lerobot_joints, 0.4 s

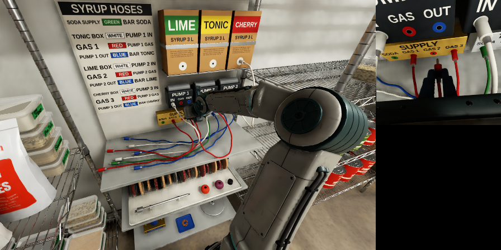R joints -98 -25 -104 109 -36 21 16, 615 -160 127, 72 -1 -70, -7 -100 -6, 13. Torso joints 301. Base. Head -23 34. Camera 5 115 531, 76 -33 -56, -39 -92 0
{"j1.pos": -97.9, "j2.pos": -25.2, "j3.pos": -103.9, "j4.pos": 109.5, "j5.pos": -36.1, "j6.pos": 21.1, "j7.pos": 16.3, "grip.pos": 12, "t1.pos": 301.0, "forward.pos": 0.0, "left.pos": 0.0, "turn_left.pos": 0.0, "pan.pos": -23.2, "tilt.pos": 34.0}

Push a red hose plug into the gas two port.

{"j1.pos": -105.8, "j2.pos": -25.1, "j3.pos": -113.4, "j4.pos": 114.2, "j5.pos": -38.8, "j6.pos": 12.7, "j7.pos": 21.4, "grip.pos": 0, "t1.pos": 301.0, "forward.pos": -0.1, "left.pos": 0.0, "turn_left.pos": 0.0, "pan.pos": -23.2, "tilt.pos": 34.1}
